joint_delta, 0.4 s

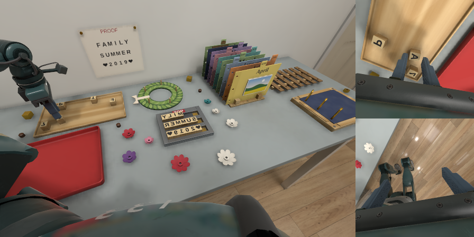R joints -5 131 38 112 -41 96 -139, 318 -269 1135, 0 0 -100, 0 -100 0, 110. L joints 76 97 -82 94 -89 84 142, 330 577 852, 0 0 -100, -57 -82 0, 30. Torso joints 307. Base. Head 21 46. Camera 105 29 1236, 65 25 -71, 36 -93 0

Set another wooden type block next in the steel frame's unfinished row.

L499502499499502497503500 B500500500 E499500
